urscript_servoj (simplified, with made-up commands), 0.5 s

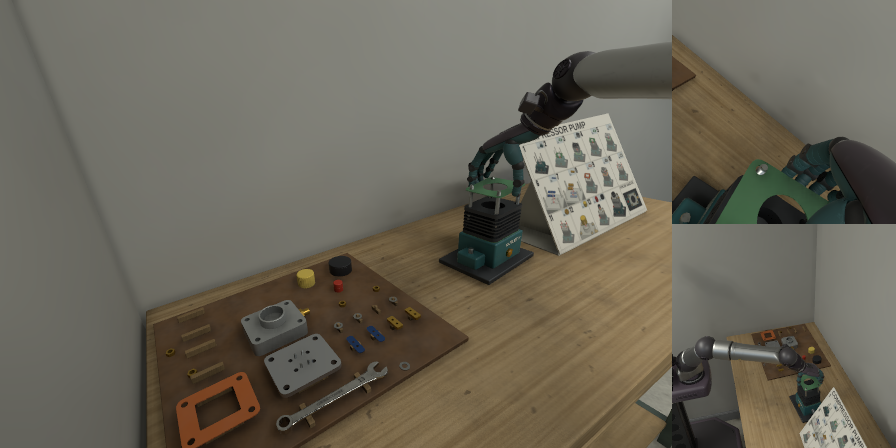R joints 61 49 48 54 -10 60 -36, 615 -330 183, -2 7 -100, 99 12 -2, 80, tips 15 0 124, 21 95 125, 4 94 125, -13 94 121, -28 92 108. Torso joints 594. Base. Camera 177 278 417, 82 -41 -40, -48 -87 -9
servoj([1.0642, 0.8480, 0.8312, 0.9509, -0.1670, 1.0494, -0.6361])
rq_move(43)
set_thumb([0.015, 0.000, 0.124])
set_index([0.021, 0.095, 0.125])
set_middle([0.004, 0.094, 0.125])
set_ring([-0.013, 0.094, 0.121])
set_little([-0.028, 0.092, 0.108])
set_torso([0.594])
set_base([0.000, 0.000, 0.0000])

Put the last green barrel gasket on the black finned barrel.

servoj([1.0764, 0.8668, 0.8244, 1.0047, -0.1667, 0.9866, -0.6516])
rq_move(82)
set_thumb([0.016, 0.003, 0.125])
set_index([0.021, 0.092, 0.125])
set_middle([0.004, 0.092, 0.125])
set_little([-0.028, 0.091, 0.108])
set_base([0.000, 0.000, 0.0003])
